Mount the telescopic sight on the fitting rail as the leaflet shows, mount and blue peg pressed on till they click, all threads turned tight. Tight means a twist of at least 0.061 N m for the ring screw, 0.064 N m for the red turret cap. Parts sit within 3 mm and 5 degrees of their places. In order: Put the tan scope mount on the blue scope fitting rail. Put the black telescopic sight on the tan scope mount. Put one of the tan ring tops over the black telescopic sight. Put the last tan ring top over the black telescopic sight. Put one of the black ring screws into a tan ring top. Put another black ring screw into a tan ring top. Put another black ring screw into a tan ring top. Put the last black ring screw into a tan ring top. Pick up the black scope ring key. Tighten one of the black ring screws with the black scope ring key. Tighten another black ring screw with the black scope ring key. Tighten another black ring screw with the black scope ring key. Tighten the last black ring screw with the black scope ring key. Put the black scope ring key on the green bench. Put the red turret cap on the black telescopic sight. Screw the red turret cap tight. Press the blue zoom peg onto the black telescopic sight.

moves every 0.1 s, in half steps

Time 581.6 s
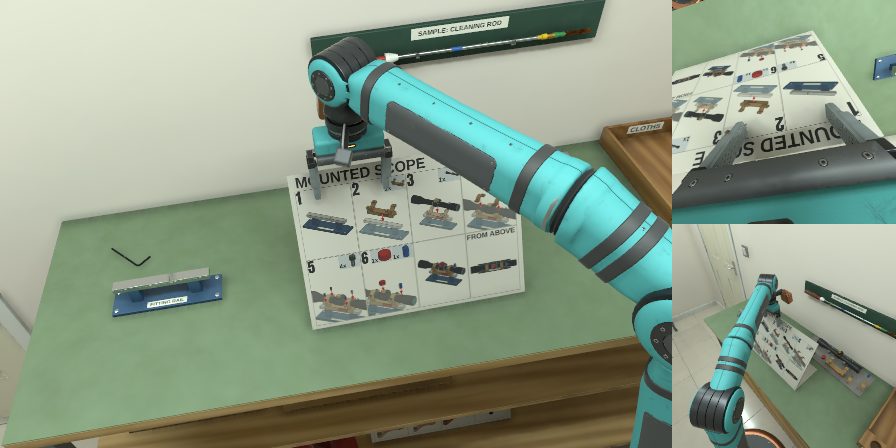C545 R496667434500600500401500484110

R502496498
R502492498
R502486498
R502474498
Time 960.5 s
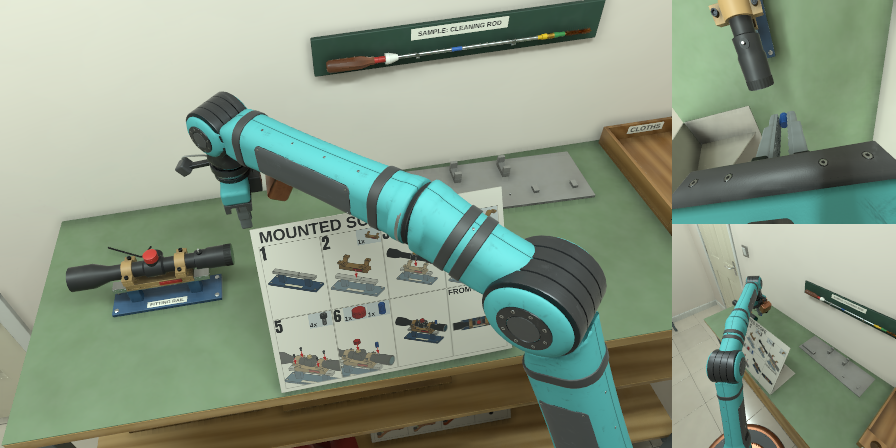C545 R442688437500600503484497599011

R365480437494500501500
R387482447
R418486460496500501500
R444490470
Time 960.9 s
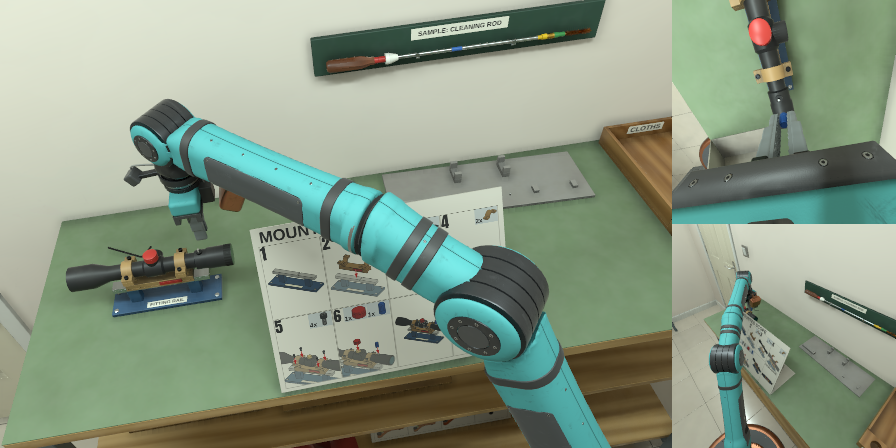C545 R425686429500600501483499599011

R468494483
hold
hold
hold
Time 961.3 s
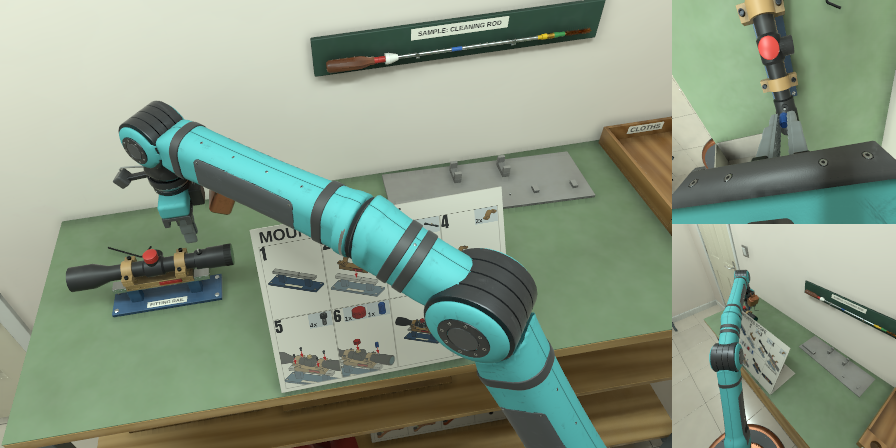C545 R421685427500600500483500599011

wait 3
R504496501
R506496501
hold
hold
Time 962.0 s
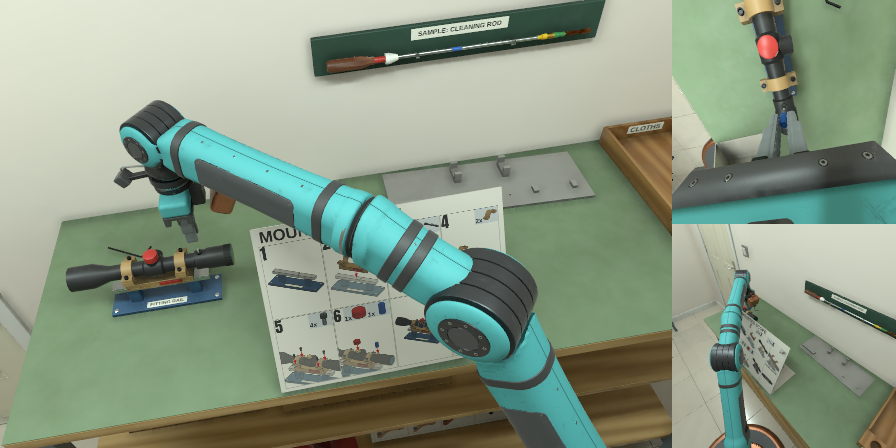C545 R421685428500600500483500599011

hold
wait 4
R502506498
R502516498
R500528498
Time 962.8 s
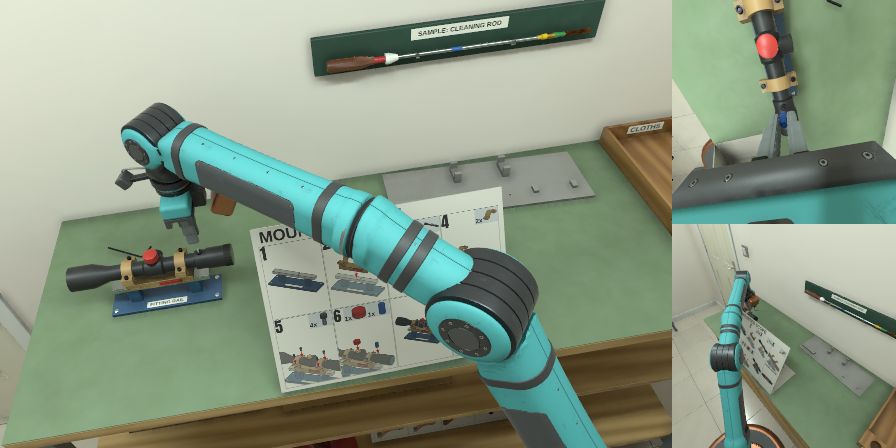C545 R422687428500600500483500599011

R500534498
R500530498
R502522498
hold
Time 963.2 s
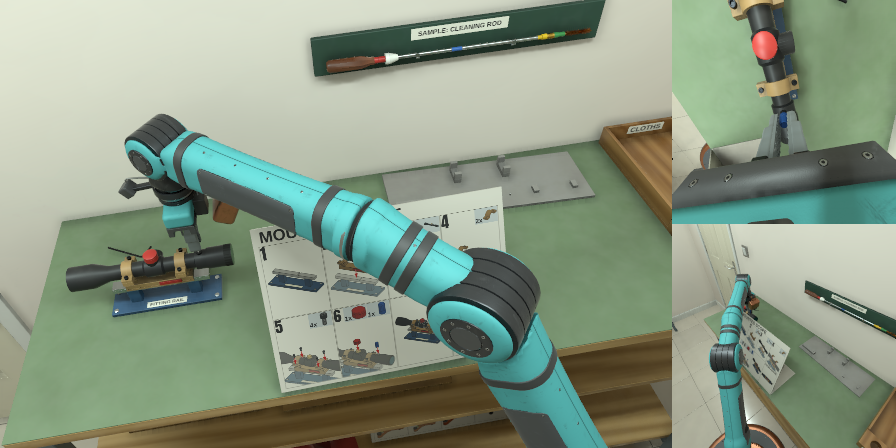C545 R421692428500600500483500599011

hold
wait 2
R502502498
R502506498
R502512498
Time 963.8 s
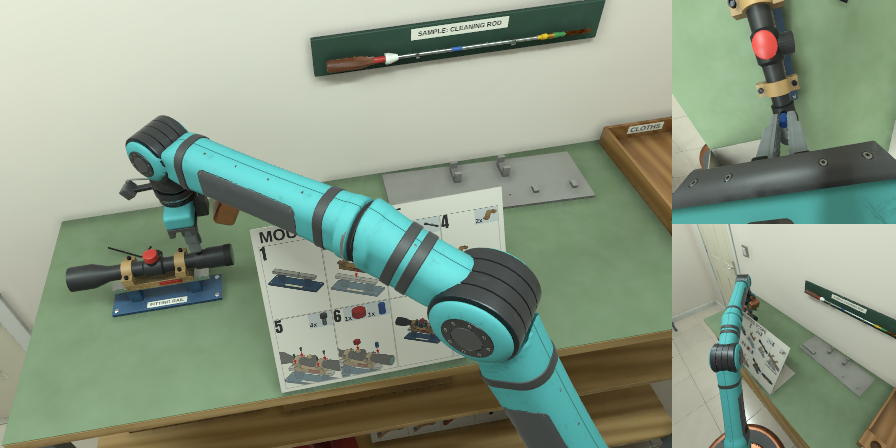C545 R421692428499600500483500599011

R502518498
R502522498
R502520498
R502516498
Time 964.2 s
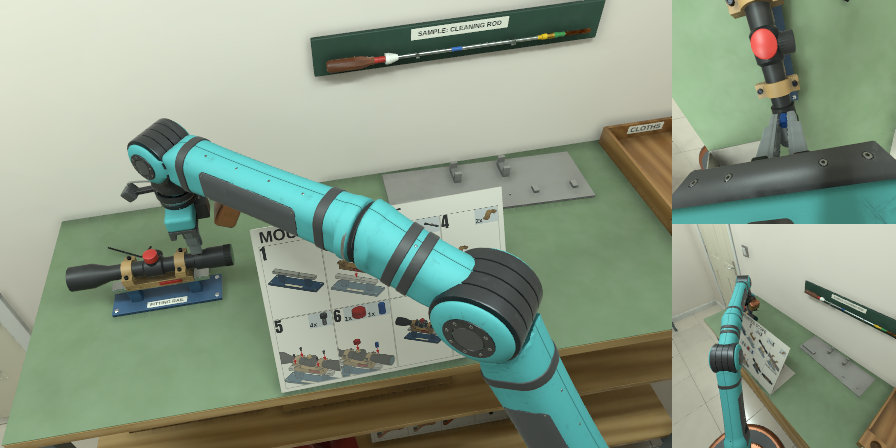C545 R421694428499600500484500599011

hold
hold
R502510498
R502504498
R502498498
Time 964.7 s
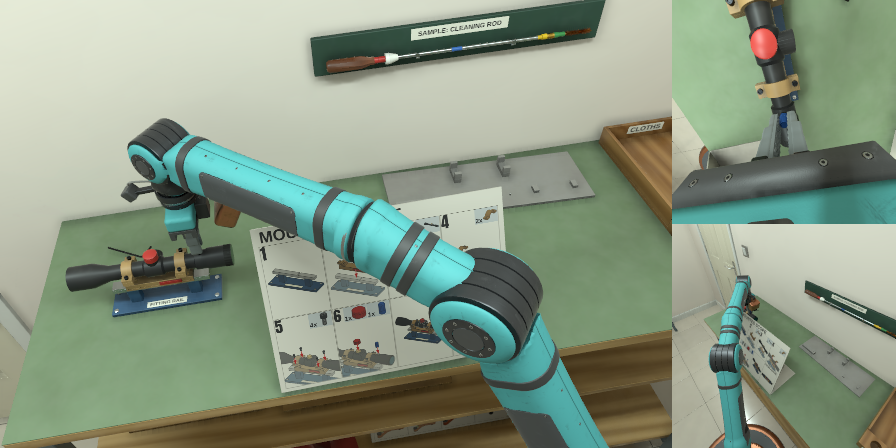C545 R421694428499600500483500599011

R502494498
R502492498
hold
hold
hold
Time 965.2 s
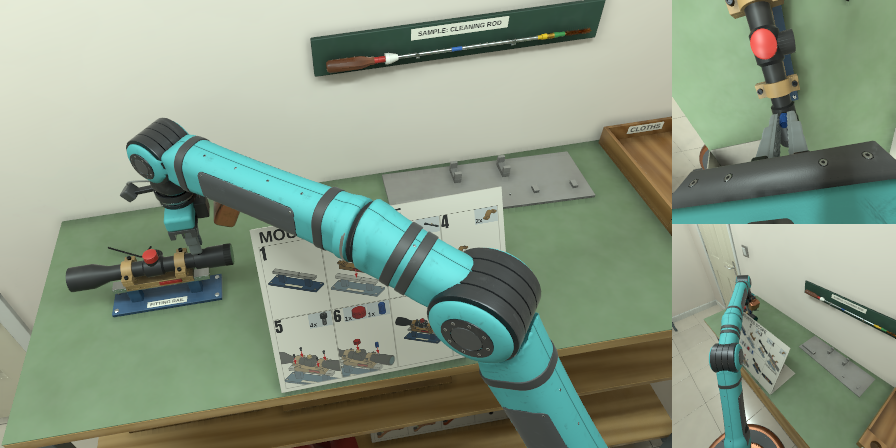C545 R421693428500600500483500599011

R502494498500500500521
hold
hold
hold
R502494498
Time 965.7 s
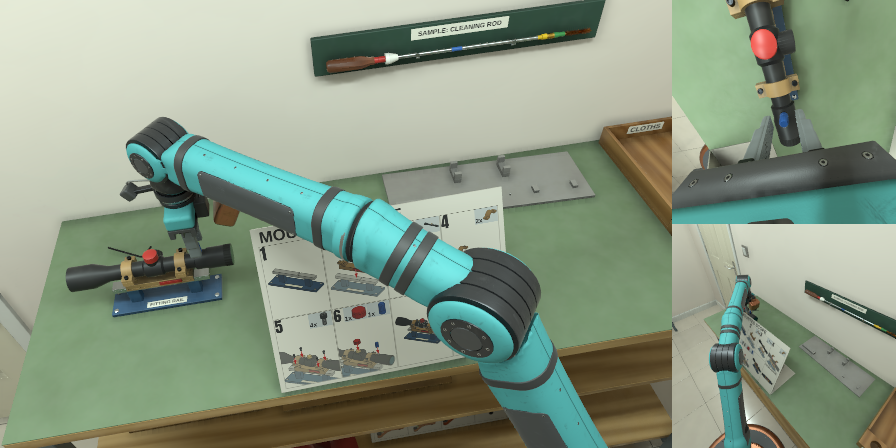C545 R421693428500600500483500599032

R502488498
R502474498
R502456498
R502434498500500500504
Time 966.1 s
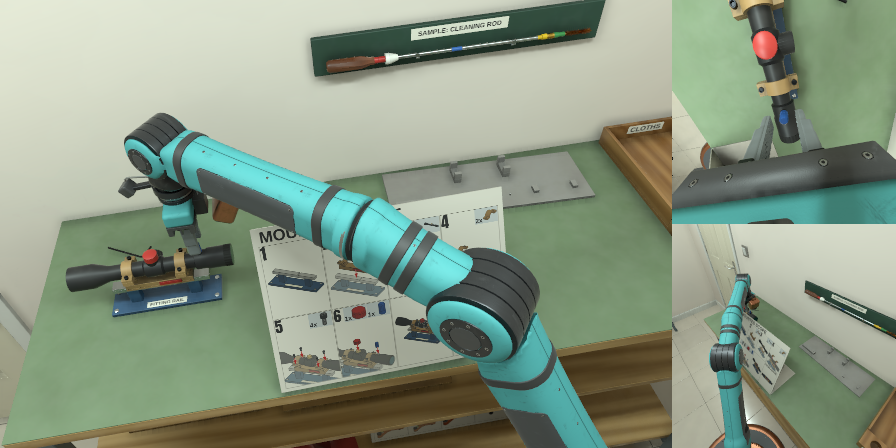C545 R421690428500600500483500599032

R502414498
R502402498500500500503
R503402496
R503414496
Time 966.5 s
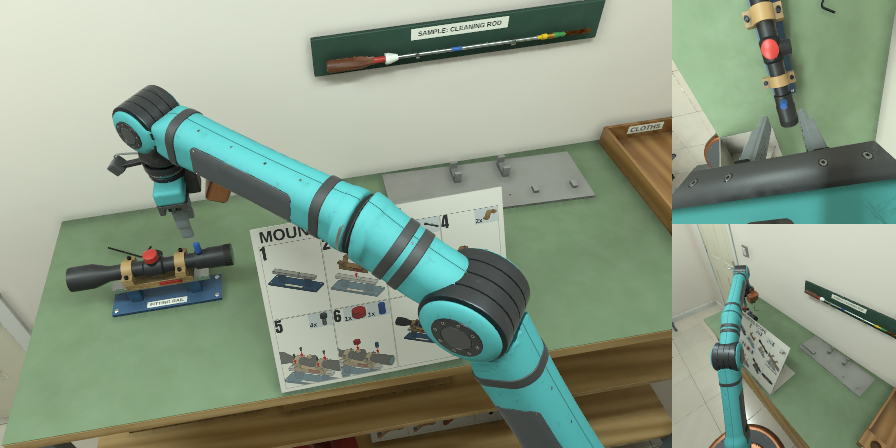C545 R421677428500600500483500599039

R505434497
R502458498
R502476498
R502488498
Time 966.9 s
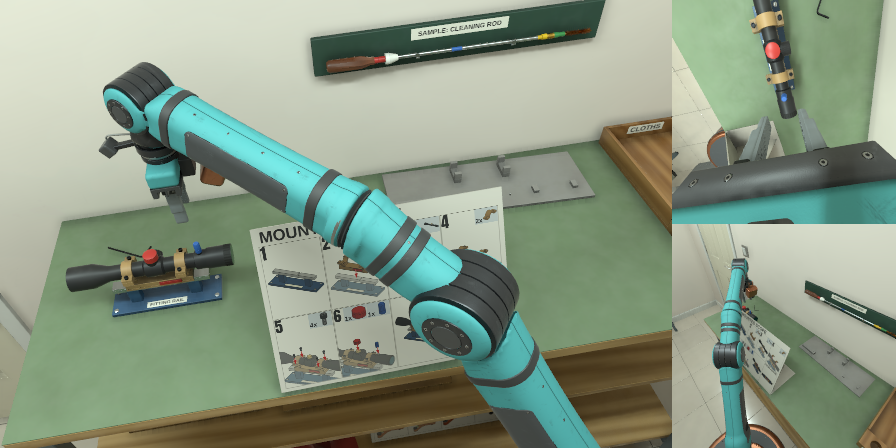C545 R421669428500600500483500599039

hold
hold
R502492498
R504488499
R511480498502494500500
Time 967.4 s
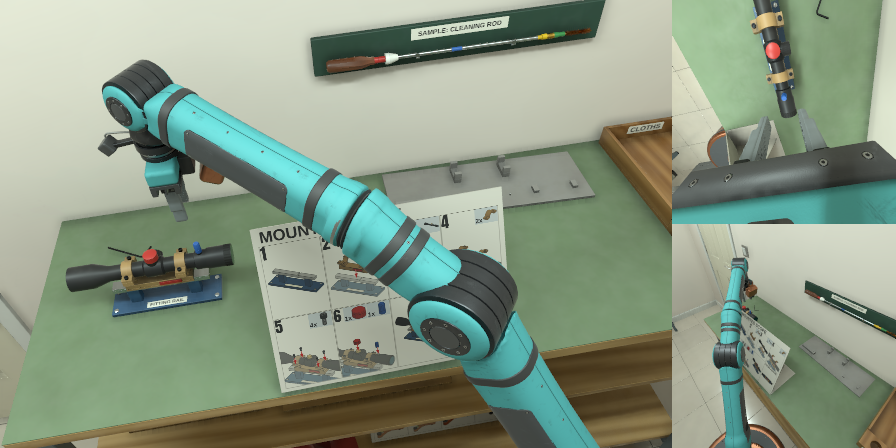C545 R421668428500600500483500599039

R521476497504484499500
R539470497507466497500
R558468497511448496500
R579470499515426497500
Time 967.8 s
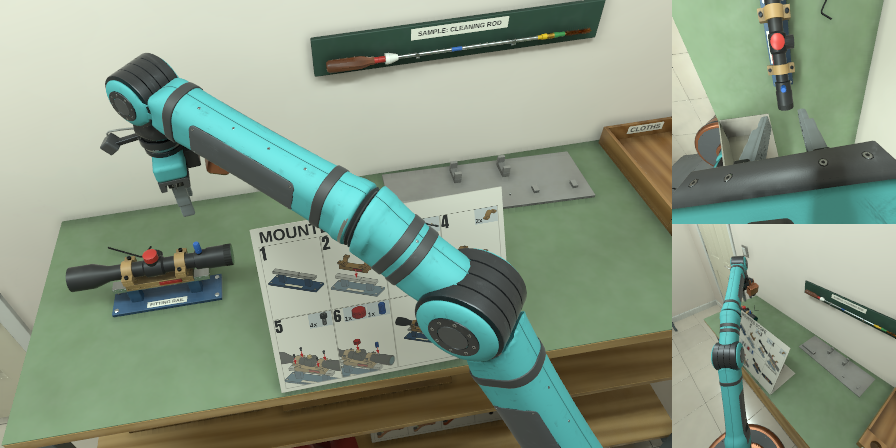C545 R426664428501600503469498595039

R595472497520408498500
R609474496523394502500
R615476495526386504500
R619478495525382508500
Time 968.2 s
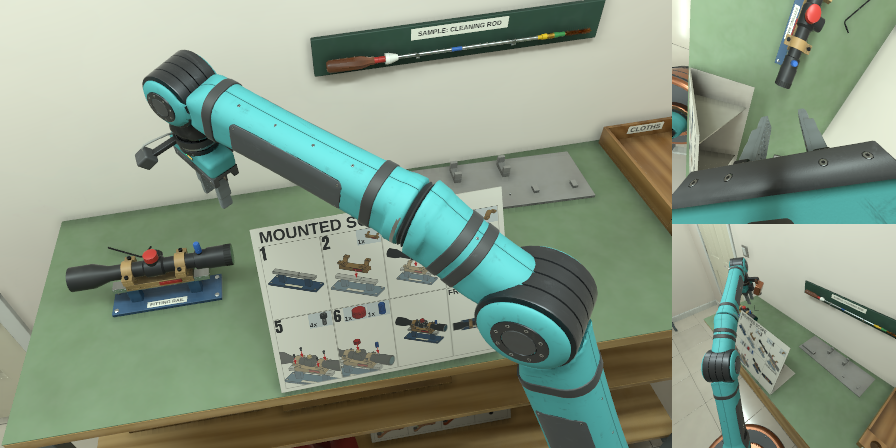C545 R441660427496599513425488565039

R617480494525380510500
R616480490523378514500
R616480488520378518500
R614480486517380521500
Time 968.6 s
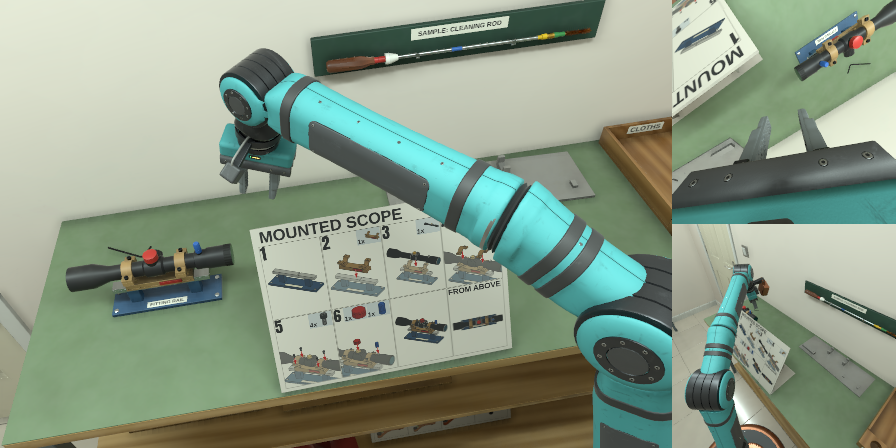C545 R459658426479596517403478504039

R611480484513382522500
R611478483509382523500
R613478480505382525500
R616478478501380525500
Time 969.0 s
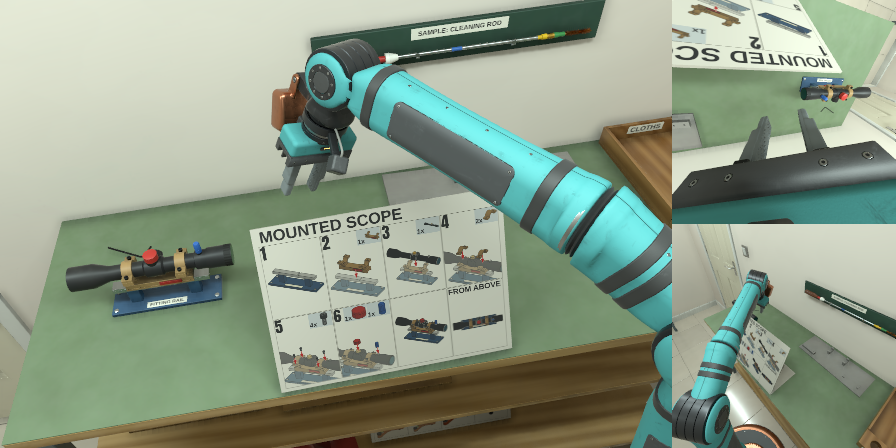C545 R477655424461592502424468444039

R618478475498378526500
R615484475494382525500
R610490477491390523500
R595498482490408517500
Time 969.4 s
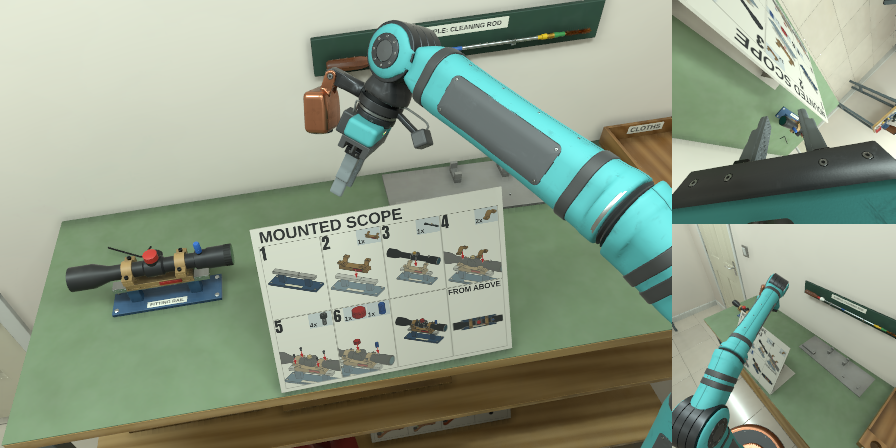C545 R492653421456587476470461413039

R578506483490426511500
R555512487493448507500
R534514492494466502500
R518512495
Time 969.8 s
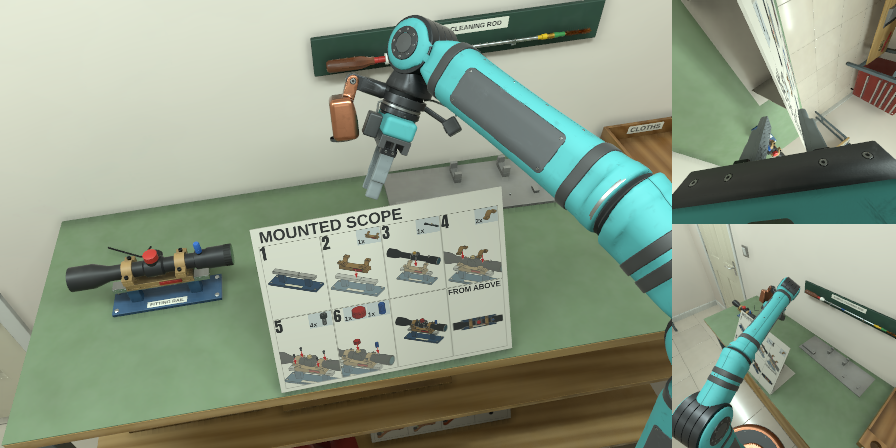C545 R505654419464582456510456411039

hold
hold
hold
hold
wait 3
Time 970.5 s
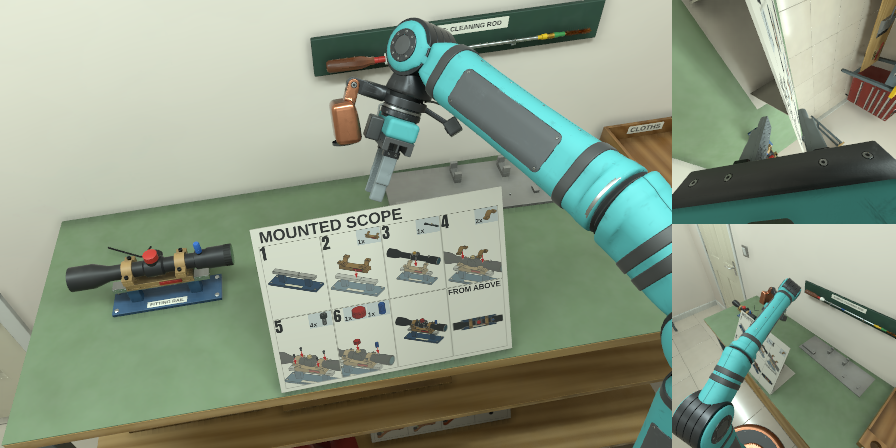C545 R505655419466582454512455411039

R503504492498498502500
R504512486496498501500
R507526477490496501500
R508536471488496500493
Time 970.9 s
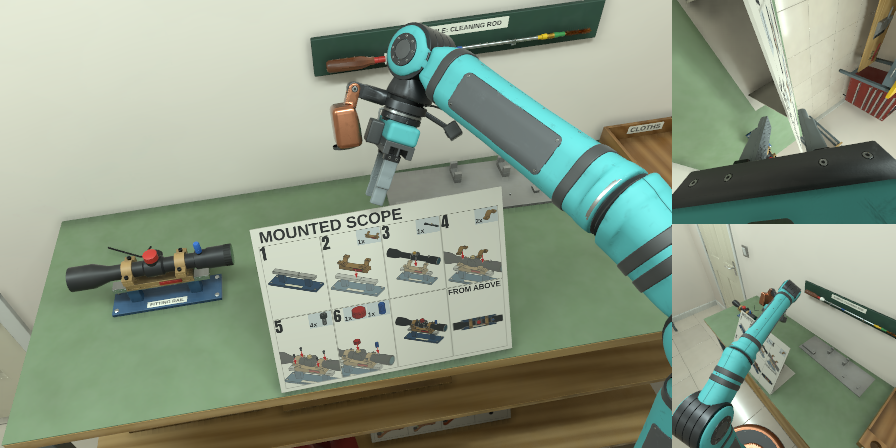C545 R506657417466581452513453413039

R509542469488496500500
R507542471
R506532477496498501500
R505522483
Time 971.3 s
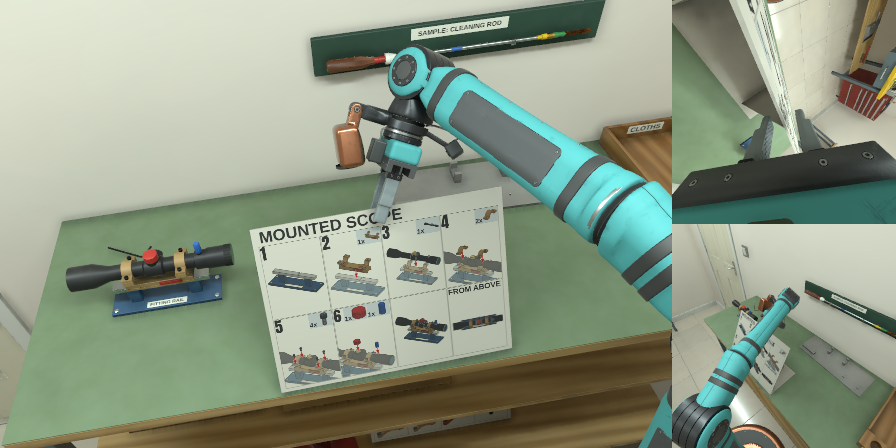C545 R506663413467578447515449415032

R504512491
R503504494500500500497
R503500496500500500497
R502498498500500500471
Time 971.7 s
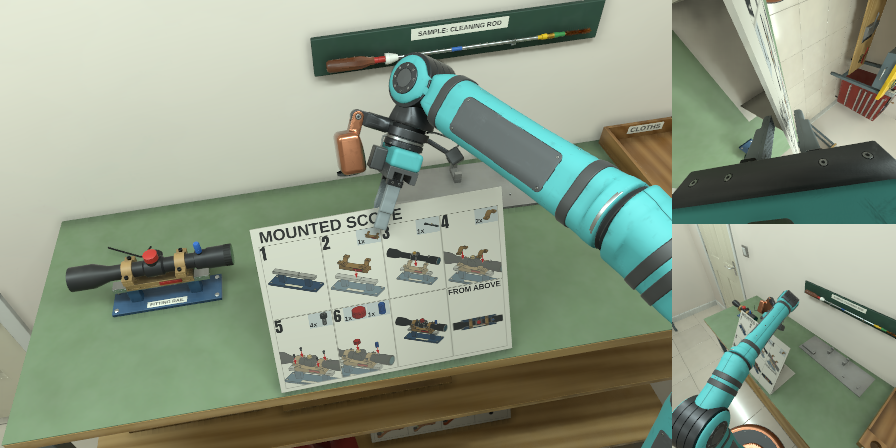C545 R507666412467578446515448416029

hold
hold
hold
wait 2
R500494498
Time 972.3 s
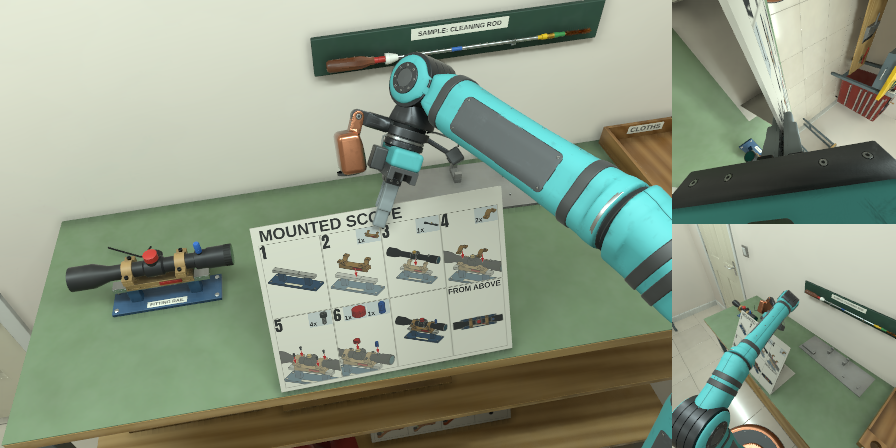C545 R507666412467578447516449415003

R500490498
R500486498
R503482496
hold
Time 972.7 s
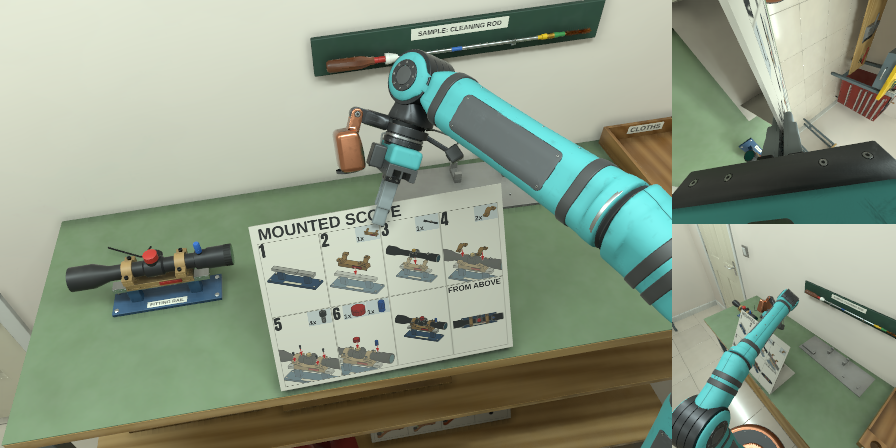C545 R507665412467578447515449415003

hold
R502492498
hold
hold
hold
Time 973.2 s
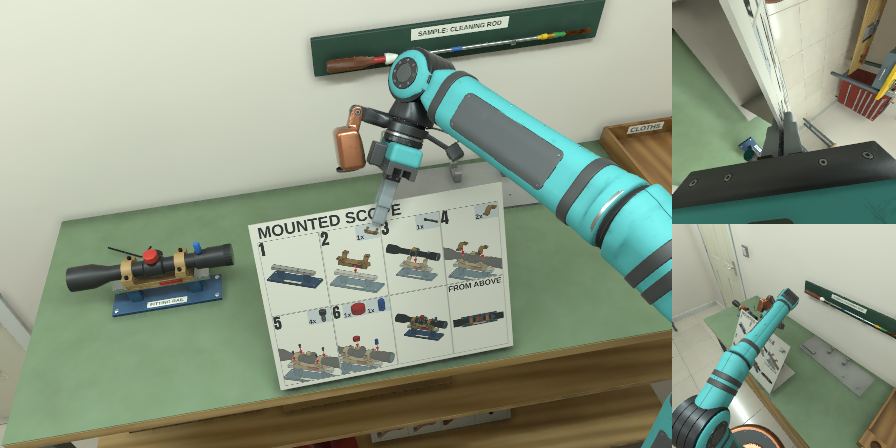C545 R507664412467578447515449415003

R505496505
R510496514
R517496530498500500500
R522496545
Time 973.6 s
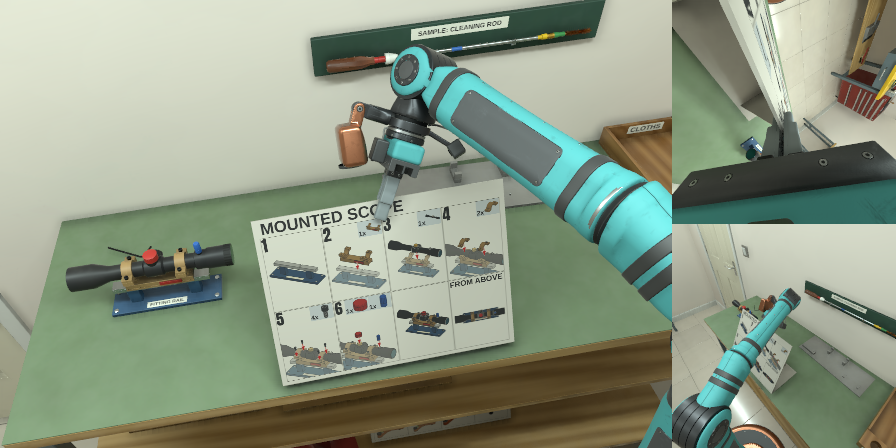C545 R508663415467578447516449416003

R528496560
R532496571
R535496576
R537496578
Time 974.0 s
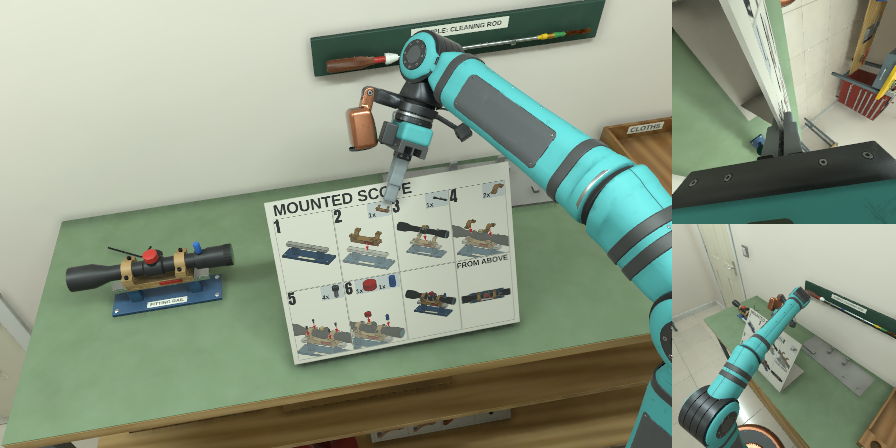C545 R512663424467578446515449416003

R537498578
R537498578
R532500571
R528502560
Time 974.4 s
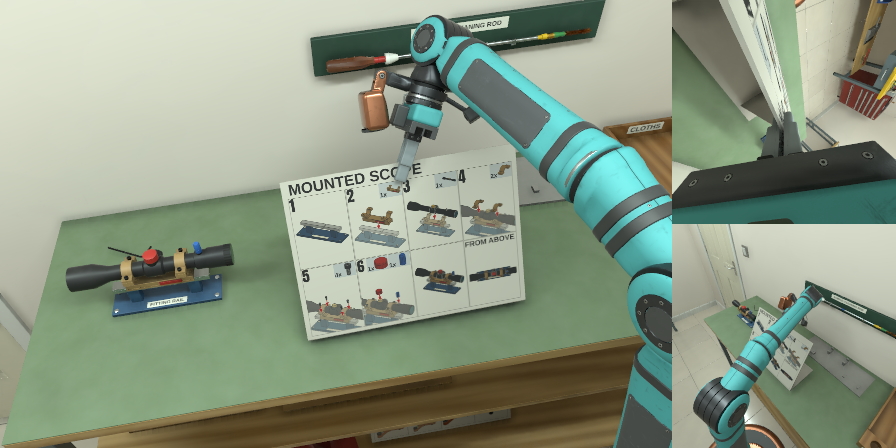C545 R517664437467578447515449416003

R520504544
R515506527
R510508514
hold
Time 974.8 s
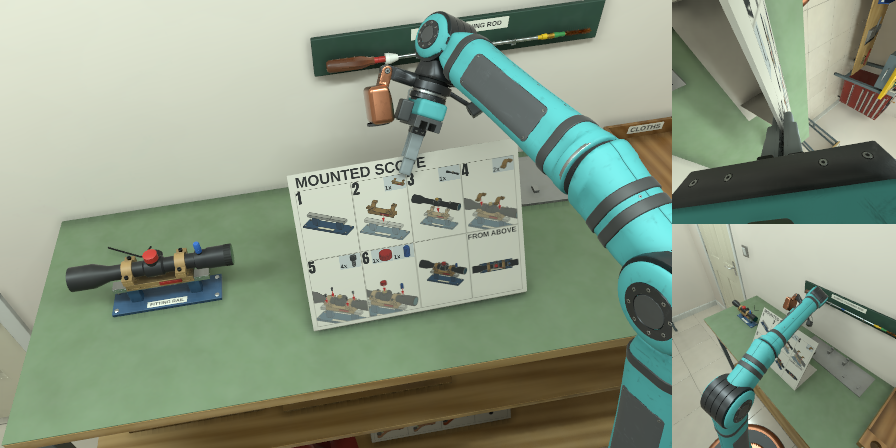C545 R520665443467578447515449416003

R504502501
hold
hold
R502500498500500500517
hold
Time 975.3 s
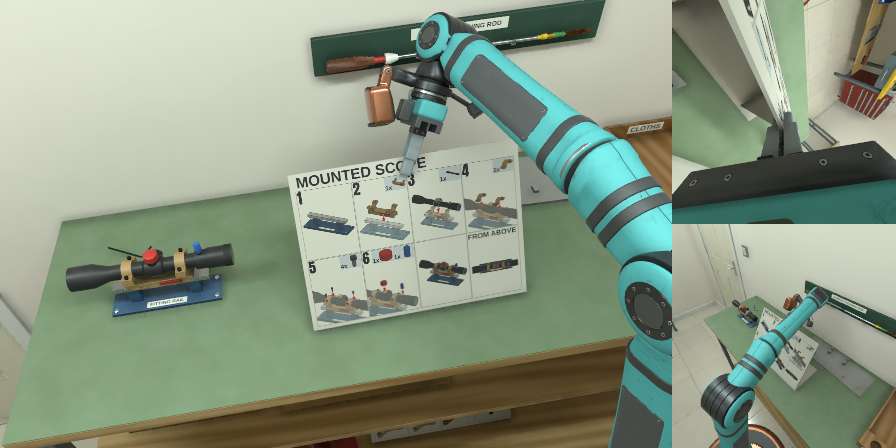C545 R520666443467578447516449416004

hold
hold
R500496498500500500506
R500494500
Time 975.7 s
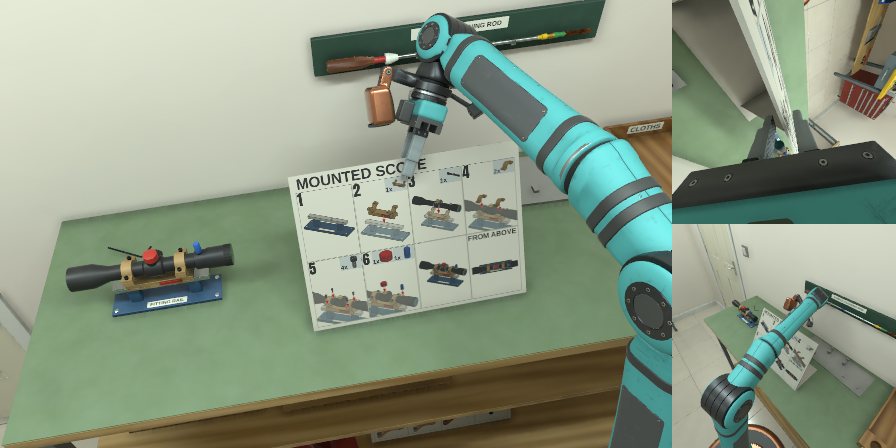C545 R520666443467578446516449416026

R500488502500500500509
R500478510502502498500
R499466516506502499508
R498448524515506497500
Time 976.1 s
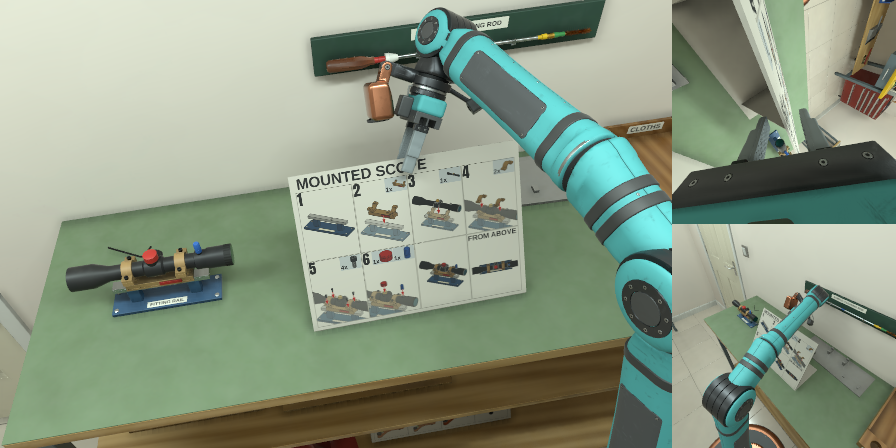C545 R520664444467578447515449415042

R497432528523508494507
R500410524532512489500
R501398518539512483508
R505392509541512479500
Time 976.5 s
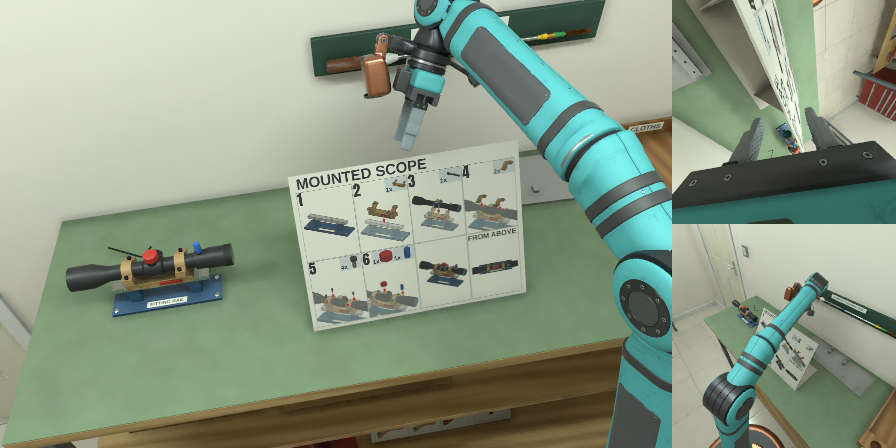C545 R519651449469587461508462408058

R506398501540512477500
R508418496533510482500
R506440496524508487500
R506464498514504492500
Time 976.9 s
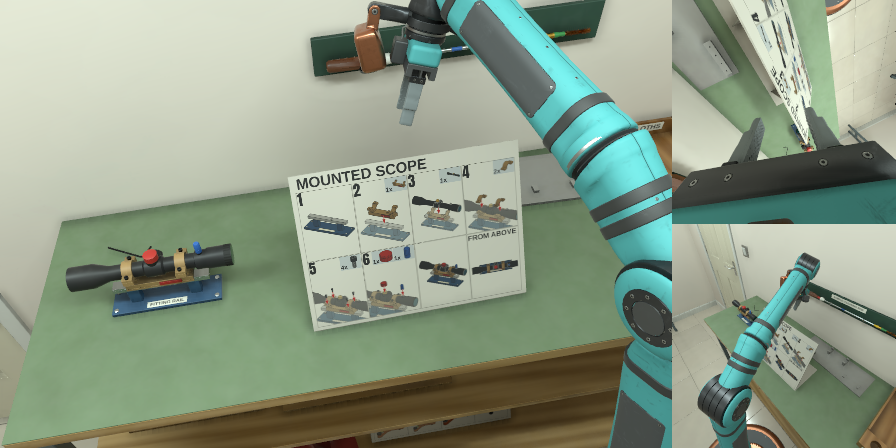C545 R520638449477595480499480402058

R504482498508502496503
R502492498
hold
hold
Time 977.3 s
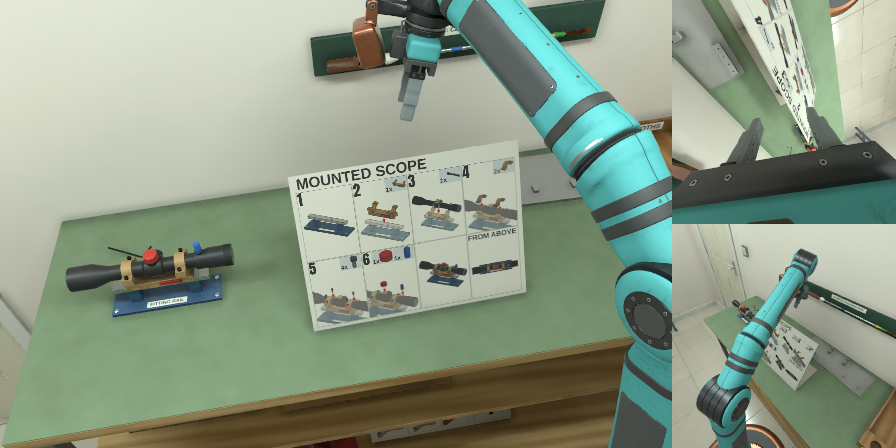C545 R520636449479596484498483401061

hold
hold
hold
hold
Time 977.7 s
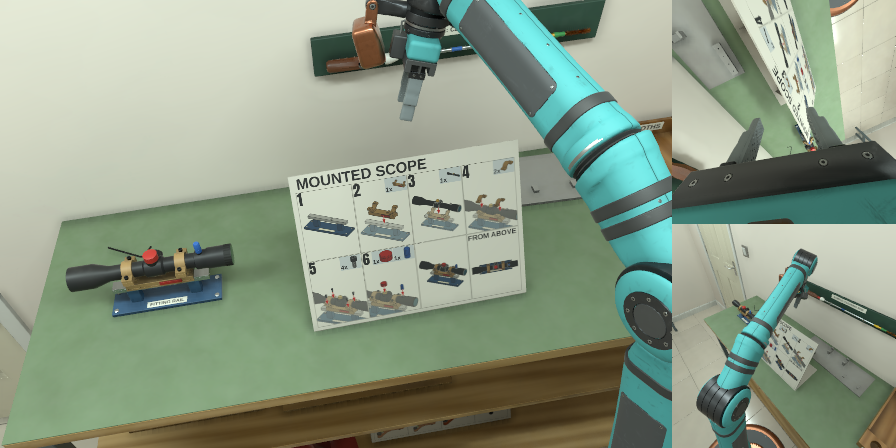C545 R520636449479596484498483401061

hold
hold
hold
hold
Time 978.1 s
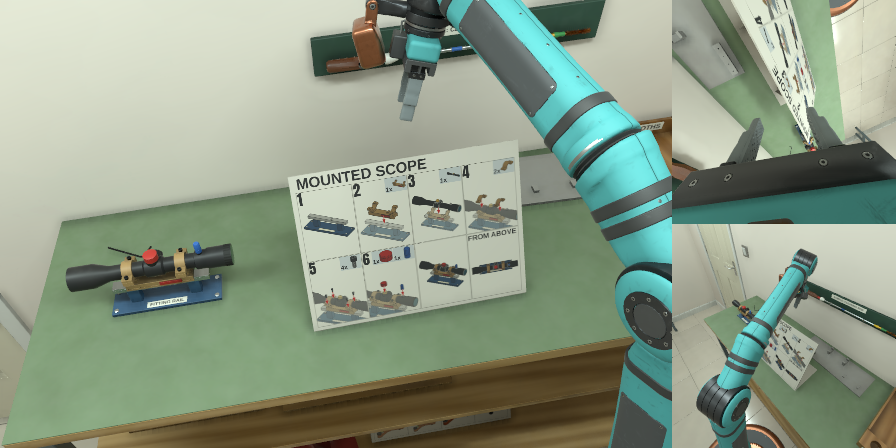C545 R520636449479596484498483401061

done
